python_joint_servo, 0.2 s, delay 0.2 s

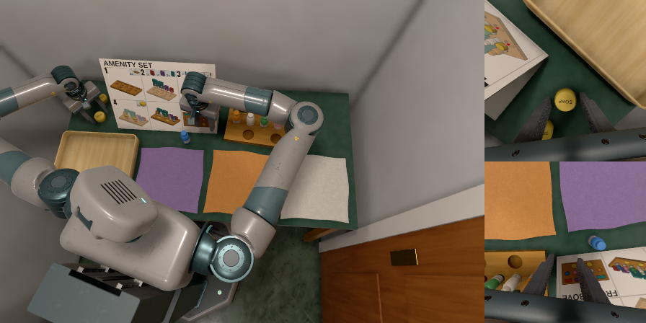R joints 91 12 -86 109 -89 93 -84, 492 41 135, 1 0 -100, -3 100 0, 47. L joints 71 87 -84 119 -97 79 -80, 424 514 24, 0 0 -100, -92 39 0, 60. Torso joints 632. Base. Camera 57 -270 1161, 32 12 -94, 35 -94 0
right.servo_j([1.584, 0.214, -1.508, 1.911, -1.551, 1.630, -1.474])
right.gripper.move(0.047)
left.servo_j([1.243, 1.510, -1.466, 2.076, -1.699, 1.384, -1.396])
left.gripper.move(0.060)
torso.move(0.632)
base.move(0.000, 0.000, 0.000)

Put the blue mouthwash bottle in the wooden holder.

right.servo_j([1.568, 0.046, -1.522, 1.845, -1.562, 1.619, -1.375])
left.servo_j([1.244, 1.510, -1.466, 2.077, -1.699, 1.385, -1.394])
